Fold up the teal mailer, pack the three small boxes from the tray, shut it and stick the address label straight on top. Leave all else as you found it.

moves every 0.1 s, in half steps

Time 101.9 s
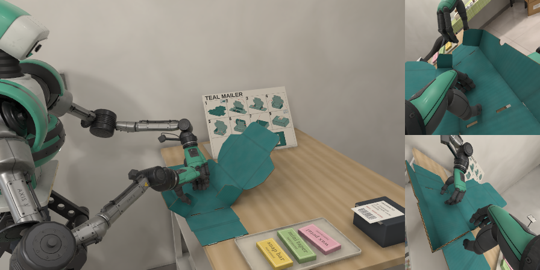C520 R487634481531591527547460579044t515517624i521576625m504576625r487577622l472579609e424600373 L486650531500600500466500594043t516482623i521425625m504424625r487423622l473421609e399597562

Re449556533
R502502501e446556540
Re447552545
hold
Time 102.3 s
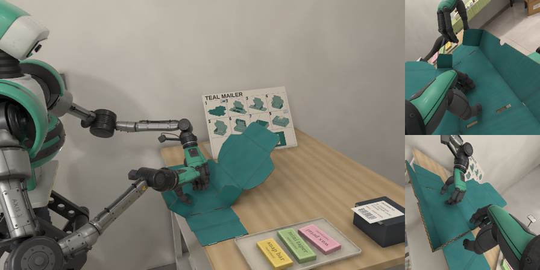C520 R487634481531591527547460579044t515517624i521576625m504576625r487577622l472579609e414611380 L486650531500600500466500594043t516482623i521425625m504424625r487423622l473421609e399597562

hold
R504502501
hold
hold
R495474488499480504500t500495500i500505500m500505500r500505500l500505500e529468467
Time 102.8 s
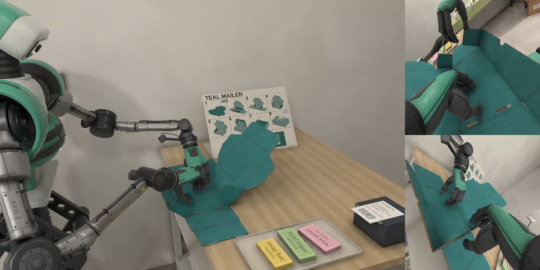C520 R487634481532591527547460579044t515517624i521576625m504576625r487577622l472579609e412612381 L486650531500600500466500594043t516482623i521425625m504424625r487423622l473421609e399597562

R485450475498458508500t500490500i500510500m500510500r500510500l500510500e554434437
R476458453497448510500t500488500i500512500m500512500r500512500l501509500
R469488443497448512500
R466512438497450512500i500504500l501501500
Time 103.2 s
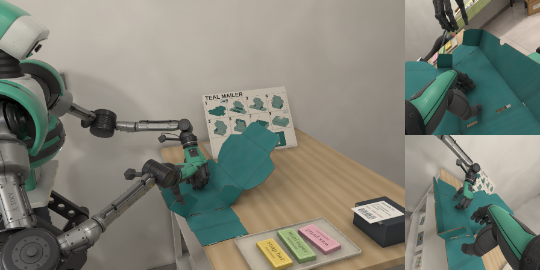C520 R482627473517593533522464591067t515506624i521588625m504588625r487589622l473589609e421597368 L486650531500600500466500594043t516482623i521425625m504424625r487423622l473421609e399597562

R466522438497448512500l500502499
R466528438499448512500
R469528441500452513500
R483526453508480521500l499503499
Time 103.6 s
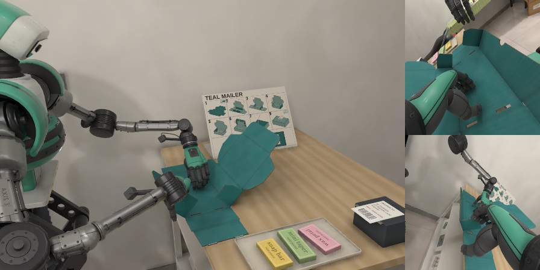C520 R474632461501594534495466594069t515505624i521589625m504589625r487590622l473588609e420592363 L486650531500600500466500594043t516482623i521425625m504424625r487423622l473421609e399597562

R500522465514512529500
R508524467520532537500
R509526463523538542500
R509528461525540543500
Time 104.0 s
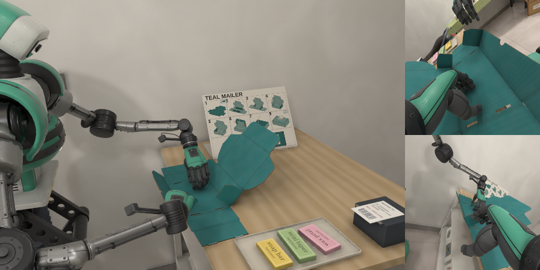C520 R473637453483586549516454587070t515505624i521589625m504589625r487590622l473589609e414594361 L486650531500600500466500594043t516482623i521425625m504424625r487423622l473421609e399597562

R509528463525542543500
R508530465525542543500
R506534466524540545500
R507536469524540545500
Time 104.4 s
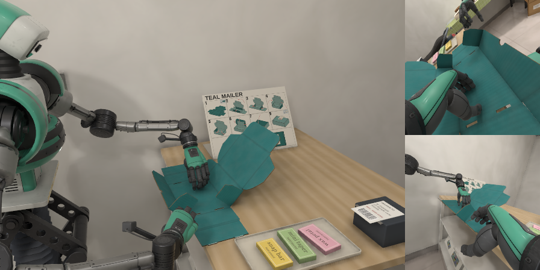C520 R474641446477571567550450570070t515505624i521589625m504589625r487590622l473589609e403598361 L486650531500600500466500594043t516482623i521425625m504424625r487423622l473421609e399597562

R506538473525542543500
R506542479525542543500
R505546485525542543500
R505546491525542543500
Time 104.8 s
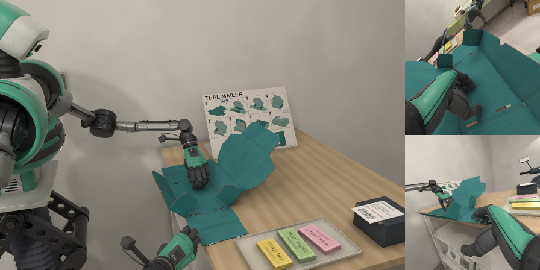C520 R475649441482547586585463538070t515505624i521589625m504589625r487590622l473589609e393603365 L486650531500600500466500594043t516482623i521425625m504424625r487423622l473421609e399597562

R503546497525542543500e451534540
R504546501525542543500e446536549
R502546501523540542500e450532550
R502538501519532535500
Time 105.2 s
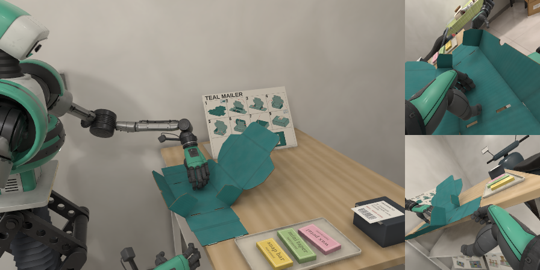C520 R476658441498527596599488506070t515505624i521589625m504589625r487590622l473589609e383610374 L486650531500600500466500594043t516482623i521425625m504424625r487423622l473421609e399597562

R501528502514524525500
R503516503509514513500
hold
hold
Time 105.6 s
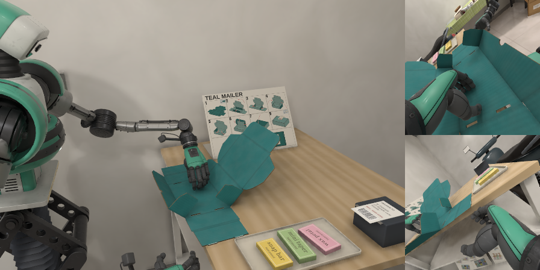C520 R476661441506520598600500494070t515505624i521589625m504589625r487590622l473589609e379612377 L486650531500600500466500594043t516482623i521425625m504424625r487423622l473421609e399597562

hold
R516500511
R528500519498500501500
R535500523
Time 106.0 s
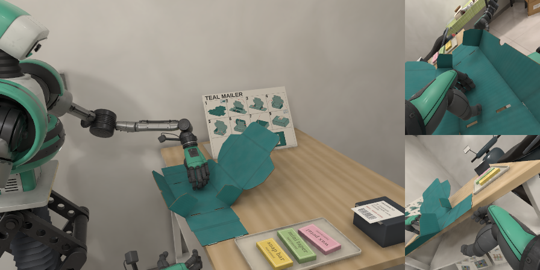C520 R478661443506521598600500494070t515505624i521589625m504589625r487590622l473589609e382613378 L486650531501600500466500594043t516482623i521425625m504424625r487423622l473421609e399597562

R533502522
R523502515
R511494505498498501500
R505454506496494501500m500505500
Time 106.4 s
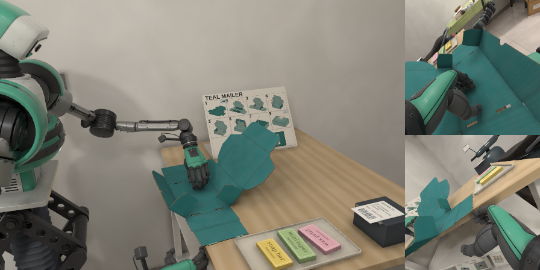C520 R482661446506522597600501494068t515505624i521589625m504585625r487590622l473589609e385613379 L486650531501600500466500594043t516482623i521425625m504424625r487423622l473421609e399597562

R505418512492490498500e513458435
R507422519490488485500m501508500e515470455
R510448524491484472500m501509500
R512466524491480466500m500502500
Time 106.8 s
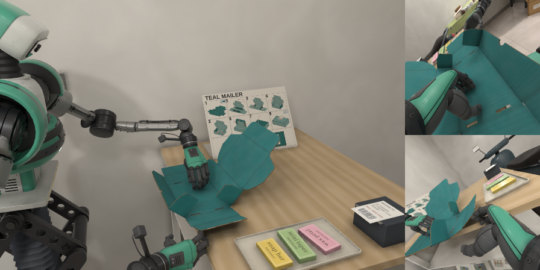C520 R482649448501527596600495500070t515505624i521589625m504590625r487587622l473589609e387608371 L486650531501600501466500594043t515482623i521425625m504425625r487423622l473421609e399597562

R512472522490480462500m500498500
R518474524493476454500l501504499
R519482527494470448500i500501500l500503499
R521484527496466444500e555522539
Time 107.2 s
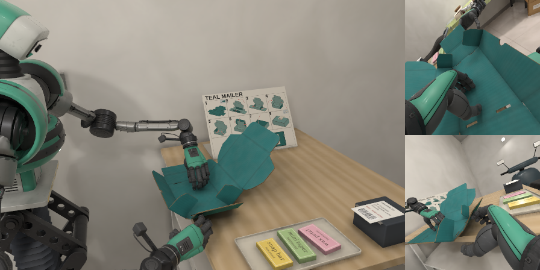C520 R485643453494534594590462520070t515505624i521588625m504590625r487590622l473590609e392613377 L486650531501600500466500594043t516482623i521425625m504425625r487423622l473421609e399597562

R519484527496466444500
R524486526496468449500i501502500
R528488525499470454500
R530490526500470458500
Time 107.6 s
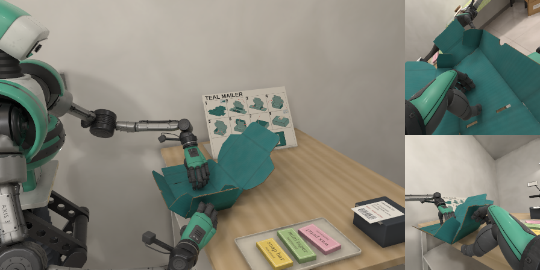C520 R488640457487539591567435537070t515505624i521588625m504589625r487590622l472591609e406615385 L486650531500600500466500594043t516482623i521425625m504425625r487423622l473421609e399597562

R530490526499470460500
R530490526499470460500
R529490527502470459500
R533486537502468457500i500502500
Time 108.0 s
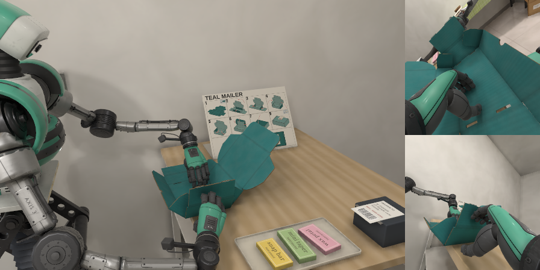C520 R494638463479543588531418548070t515505624i521589626m504589625r487590622l472591608e424613394 L486650531500600500466500594043t516482623i521425625m504425625r487423622l473421609e399597562

R535484546502466457500
R531484543501470463500i500502500
R525488536500476471500
R522490532499480475500
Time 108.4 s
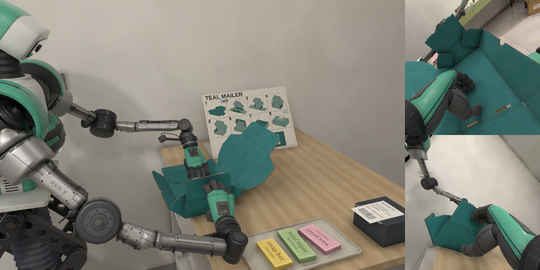C520 R500635470474548584497413549070t515505624i521590626m504589625r487590622l472591608e442602407 L486650531500600500466500594043t516482623i521425625m504425625r487423622l473421609e399597562

R515490534498482479500
R503490540492490485500
R492492548486496492500i499501499
R490496535488500497500
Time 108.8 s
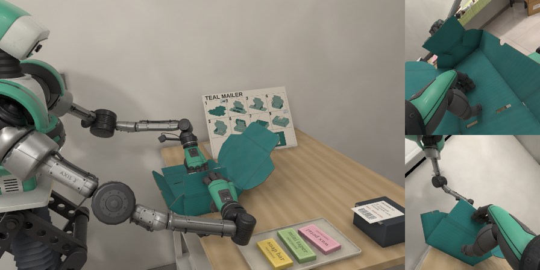C520 R500633478473555579482416552070t515505624i521590625m504589625r487590622l472591608e447598413 L486650531500600500466500594043t516482623i521425625m504424625r487423622l473421609e399597562

hold
hold
R504502499
R513504470505504504500
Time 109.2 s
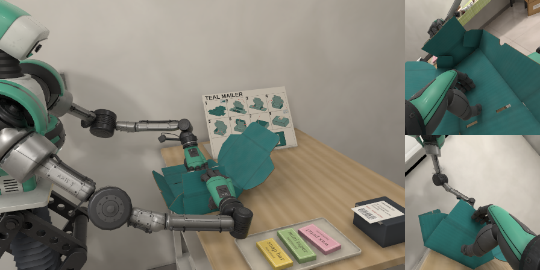C520 R499632480473557578482418553070t515505624i521590625m504589625r487590622l472591608e445600412 L486650531500600500466500594043t516482623i521425625m504424625r487423622l473421609e399597562

R522508433513508506500
R525516407508514517500i501500501
R524522399497520530500
R520526395485524531500
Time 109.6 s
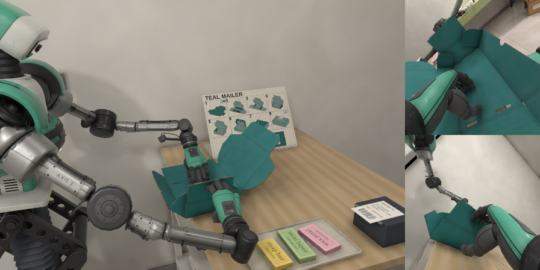C520 R503634466475551582492414550070t515505624i521590625m504589625r487590622l472591608e447597407 L486650531500600500466500594043t516482623i521425625m504424625r487423622l473421609e399597562

R521526400479524521500i500499500e473510428
R516516432485516510500e486500450
R508508471493506504500e495496480
Re499502498
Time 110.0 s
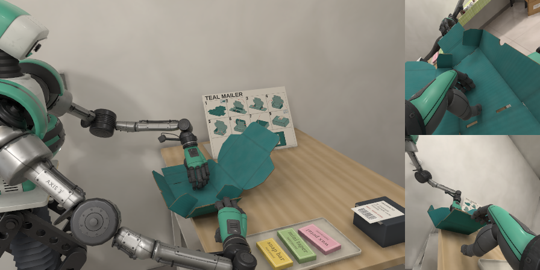C520 R506638449479556580511420559070t515505624i521589625m504589625r487590622l472591608e443599397 L486650531501600501466500594043t516482623i521425625m504425625r487423622l473421609e399597562

R503502503
hold
R504498499t500502500i500499500m500498500r500499500l500497501
R506478493t500508500i500493500m500493500r500493500l500492501
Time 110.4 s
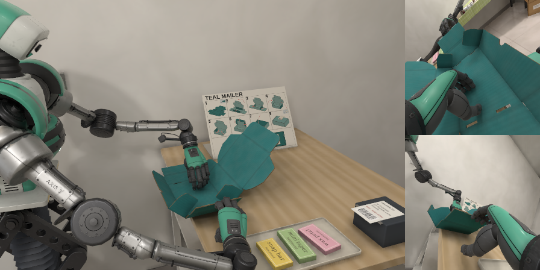C520 R506638448479557580511420560069t515505624i521589625m504589625r487589622l472591609e443599397 L486650531500600500466500594043t516482623i521425625m504425625r487423622l473421609e399597562

R509450484t500512500i500488500m500488500r500488500l500488500
R509422484490500497500t500502500i500497500m500496500r500494500l500496500
R507406492478500496500t500510500i500496500m500498500r500495500l500498500
R502428501480500496500t499502500i500497500m500497500r500497500l500498500
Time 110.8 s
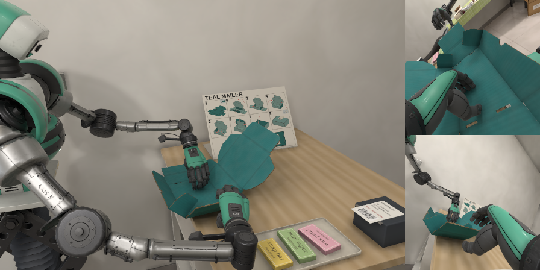C520 R508624445480563575510425565053t515513624i521581626m504581625r487580622l472582610e438599388 L486650531500600500466500594043t516482623i521425625m504425625r487423622l473421609e399597562

R501468504490500497500t500504500i500495500m500495500e495492476
R497480530487498496500t500507499i500495499e497494482
R491466564473498492500t499500500i500499500m500499500e497490480
R484468591463500491500t500499500
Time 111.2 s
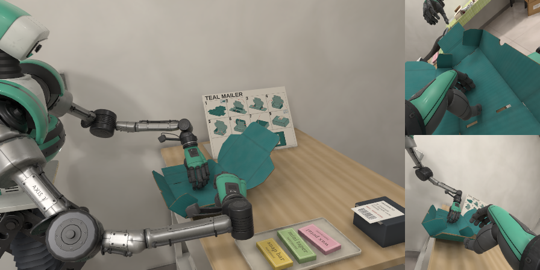C520 R507617451482573566506434575041t515520624i521575625m504577625r487577622l472578609e437597383 L486650531500600500466500594043t516483623i521425625m504425625r487423622l473421609e399597562

R480484603459500490500
R478498608460500488500
R480502611462500489500
R478504610462500489500
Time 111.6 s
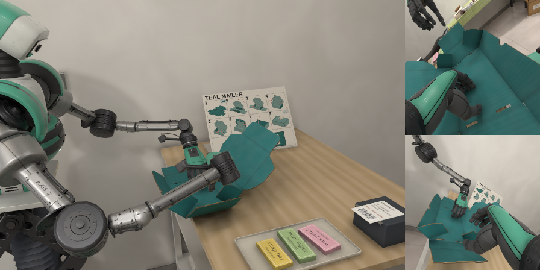C520 R502616471488590542502458591045t515517624i521577626m504577625r487577622l472578609e441595386 L486650531500600500466500594043t516482623i521425625m504425625r487423622l473421609e399597562

R478506608460500488500
R479518606460500488500
R483536601462500489500
R487562580465500490500
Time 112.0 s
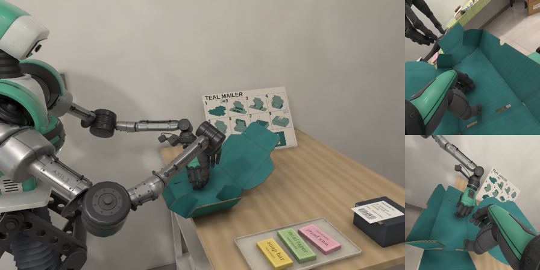C520 R497618489495598518499482598045t515517624i521577626m504577625r487577622l472578609e449592399 L486650531500600500466500594043t516482623i521425625m504425625r487423622l473421609e399597562

R494584555471500492500
R499598531481500494500
R503602518
R503590511 L496518501
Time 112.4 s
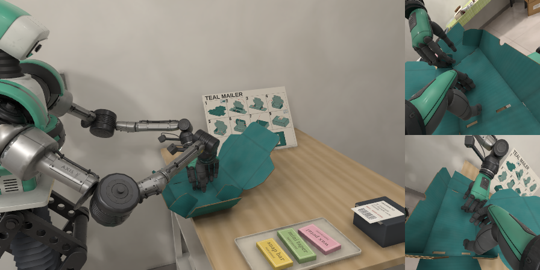C520 R496638499500600500498500600045t515517624i521577626m504577625r487577622l472578609e449594409 L486650531500600500466500594043t516482623i521425625m504424625r487423622l473421609e399597562

R502570507 L495508503
R503546505 L495498503
R499530502 L497488503t500498500
R500520500 L495482515497486503500i500499500
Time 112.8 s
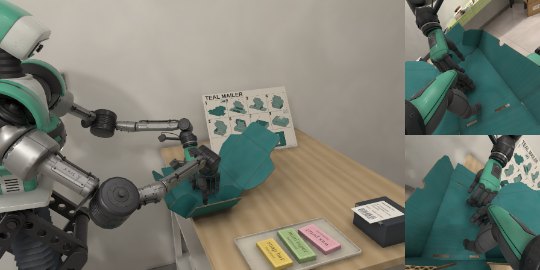C520 R496649501500600500498500600045t515517624i521577626m504577625r487577622l472578609e447597411 L486650532500600500466500594040t515479624i521426625m504424625r487423622l473421609e399597563

R499518498 L491478537493468508500t500503501i500498500m500499500
R498520499 L486484556491454516500
R500520500 L483486566489446517500
R500520500 L484488568488442519500
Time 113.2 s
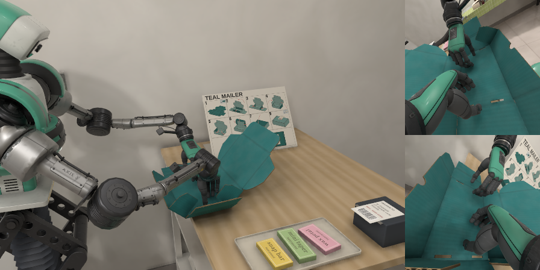C520 R496651501500600501499499600045t515516624i521576625m504577625r487577622l472578609e447597412 L483646541492599493440501580044t515482624i521424625m504423625r487423622l473421609e392597568

L485486571488442519500
Rt500502500 L489486572490442520500
L491488572490442520500
Ri499502500m500499500 L500490571487442521500
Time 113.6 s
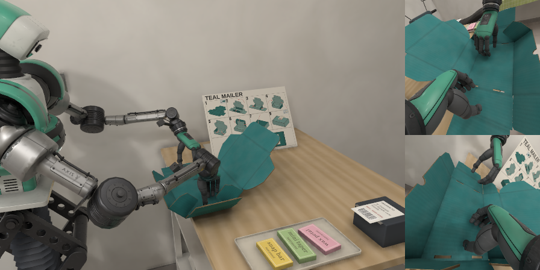C520 R496651501500600501499499600046t515516624i521575625m504577625r487577622l472578609e447597412 L479642555485597480413496548044t515482624i521424625m504423625r487423622l473421609e384596574

Rt500503500 L510490572487442521500
L526494566490442520500
Rt500504501 L539498559490442520500
L549504552490444520500
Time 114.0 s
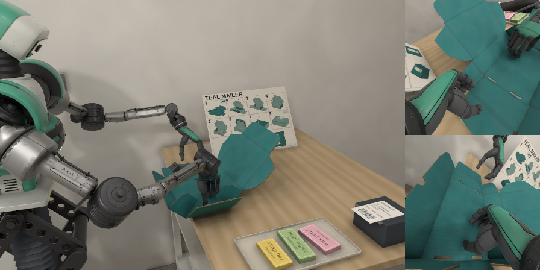C520 R496651501500600500498500600046t515515624i521575625m504576625r487577622l472578609e447597412 L482640567483593466402487514044t515482624i521424625m504423625r487423622l473421609e386593575

Rt500505501i500502501 L554504549490444520500
L552506536493452517500
Rm500501500 L544508519495464511500
R499522498i500502500 L529508507498478506500
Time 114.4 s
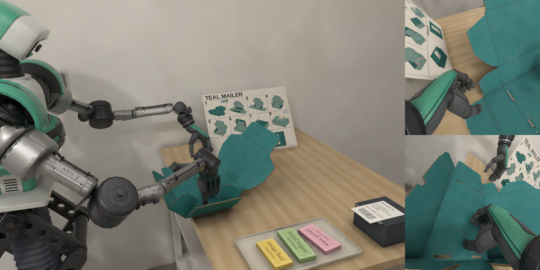C520 R496651501500600500499500600045t516516625i521576626m504576625r487577622l472578609e447597412 L493641576487587453406474477044t515482624i521424625m504423625r487423622l473421609e395590572

Rt499505499
hold
hold
hold
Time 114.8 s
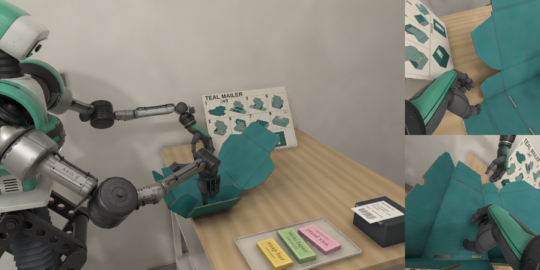C520 R496651501500600500499500600045t515516624i521577625m504577625r487577622l472578609e447597412 L494641576489587452407473473044t515482624i521424625m504423625r487423622l473421609e396590571

hold
Rt499506499i501501500 L504502501
L505504504
hold
Rt498506500 L506502502
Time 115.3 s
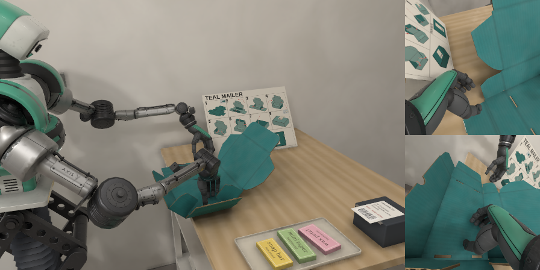C520 R497651501500600500499500600046t516516624i521577625m504577625r487577622l472578609e447597412 L494641576489587452407473473044t515482624i521424625m504423625r487423622l473421609e397590571

Rt498505500
Rt499506500i500498500m500499500
Rt500510499i500496500m500498500
Le503508490
Rt500509499 Le506520479
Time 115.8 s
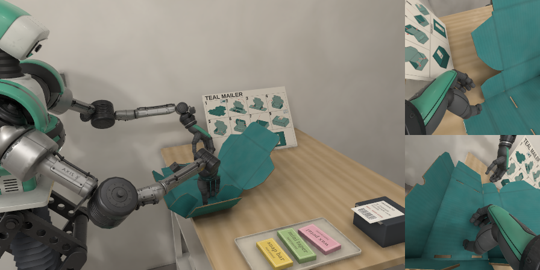C520 R496651501500600500499500600045t516516624i521576625m504575625r487577622l472578609e447597412 L495641576489587453407474473044t515482624i521424625m504423625r487423622l473421609e397590570

Rt500508499 L501504498e510526472
Rt500506500i500497500 L502504499499500502500e512524468
Rt500504500i500498500 Le514520467
Rt500503500i500499500m500501500 Le514518467
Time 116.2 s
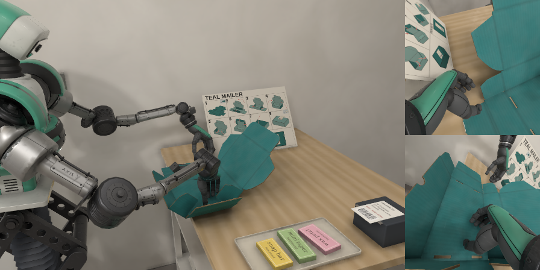C520 R496651501500600500499500600043t515517624i521576625m504575625r487577622l472578609e447597412 L495641576489587452407473473044t515482624i521424625m504423625r487423622l473421609e399595564

L500504500e513516469
Rt500502500
hold
hold
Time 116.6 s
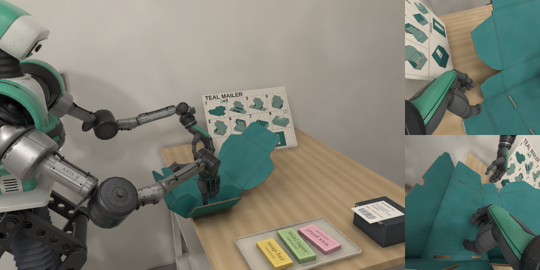C520 R496651501500600500499500600044t515517624i521576625m504576625r487577622l472578609e447597412 L495641576488587452408473473044t515482624i521424625m504423625r487423622l473421609e401597560

L510508480500502500500
L521512458
Rt500503500 L524516447499502502500
Rt500504500 L519512449
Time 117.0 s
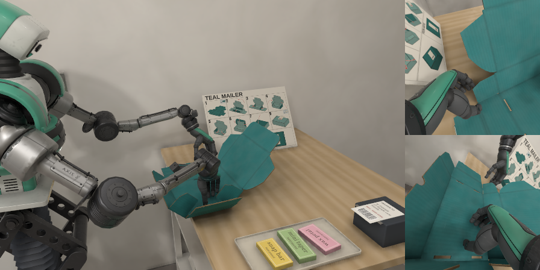C520 R496651501500600500499500600044t515517624i521576625m504576625r487577622l472578609e447597412 L497643569488587452407473474044t515482624i521424625m504423625r487423622l473421609e402598557

L498498464501500498500
L473482479502496494500
L456472481502494492500
L451472469503492490500
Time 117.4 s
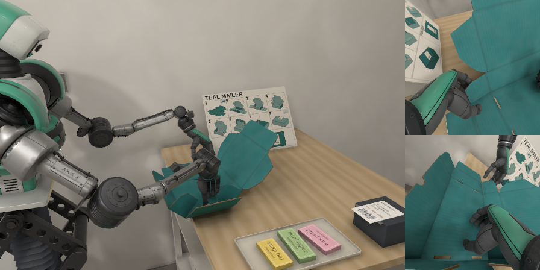C520 R496651501500600500499500600044t515517624i521576625m504576625r487577622l472578609e447597412 L493641563492588454407476472045t515482624i521422625m504423625r487423622l473421609e395605556

L457480454507488490500
L469486441512484489500
L482494426517478491500i501502500
L495504417521472492500
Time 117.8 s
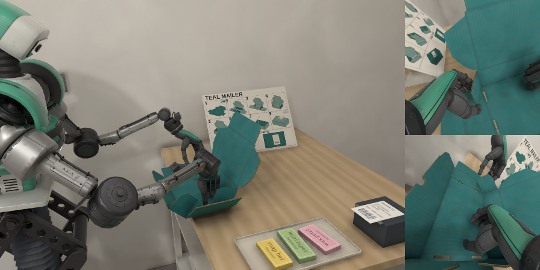C520 R496651501500600500499500600044t515517624i521576625m504576625r487577622l472578609e447597412 L486637552504592461410487459045t515482624i521423625m504423625r487423622l473421609e381614551

L512516418524468490500
L526522424526470489500i500502500e500518450
L536530435526472489500e513508464
Rt500503500 L542536450526474489500e523500478
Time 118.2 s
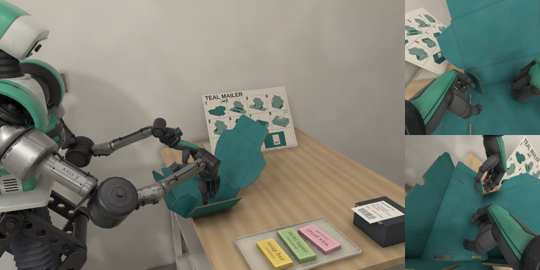C520 R496651501500600500499500600044t515517624i521576625m504576625r487577622l472578609e447597412 L490641537519596481420503440044t515482624i521425625m504423625r487423622l473421609e380618541

L539538466519482491500e528494491
L535534481510490495500i501500501e527490502
L524524495e520492504
L513514500500498500500e510496501
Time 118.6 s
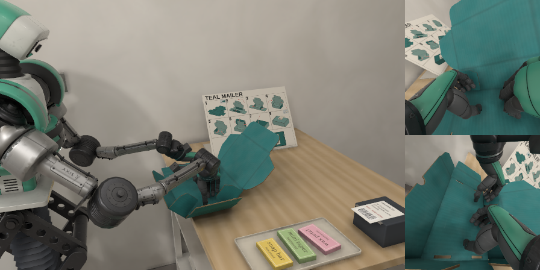C520 R496651501500600500499500600044t515517624i521576625m504576625r487577622l472578609e447597412 L497647533525596491427513433043t515482624i521427626m504423625r487423622l473421609e385616541

L504510499i500497500
L504506499
Li500498500
L499502504499502502500i500498500
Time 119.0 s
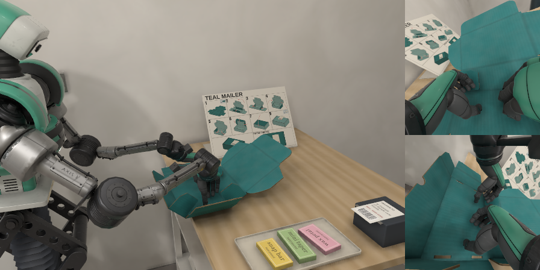C520 R496651501500600500499500600044t515517624i521576625m504576625r487577622l472578609e447597412 L498648533525596492427513433043t515482624i521425625m504423625r487423622l473421609e385616540

L478480517492510506500
L458456536483520509500i500498500
L451452561471530514500
L457462581466538517500i499500500
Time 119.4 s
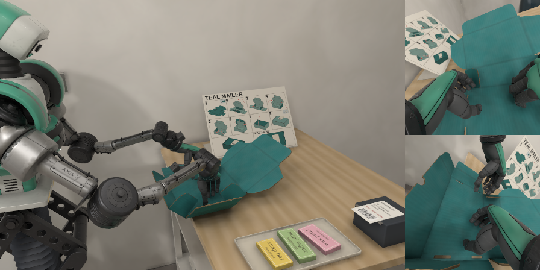C520 R496651501500600500499500600044t515517624i521576625m504576625r487577622l472578609e447597412 L490641538517596479419502441045t515482624i521423626m504423625r487423622l473421609e380615549

L481476594464542516500i500501500
L504486593469538512500
L513490562479524506500
L507496525
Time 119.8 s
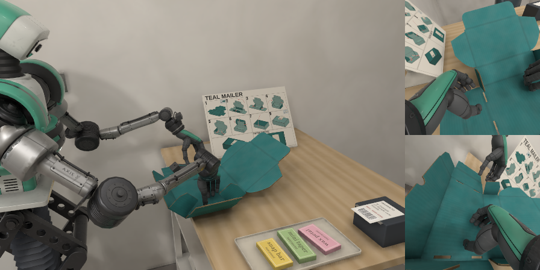C520 R497651501500600500499500600044t515517624i521576625m504576625r487577622l472578609e447597412 L488637554501590457408484464044t515482624i521423626m504423625r487423622l473421609e382608561

Rt500504500
Ri500499500
hold
hold
